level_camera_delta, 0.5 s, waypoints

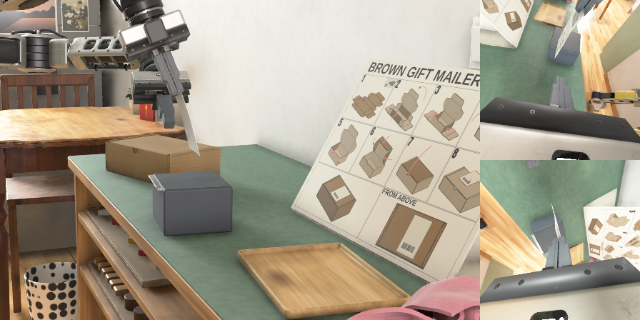R -109 126 1231, 39 91 -15, 90 -34 28, 0. L -132 200 1351, 24 57 -78, -96 0 -29, 0. Base. Camera 340, 0 20 98, 100 -1 0

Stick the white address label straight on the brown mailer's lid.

R500500500500500500499 L500500501500500500501 B515501549
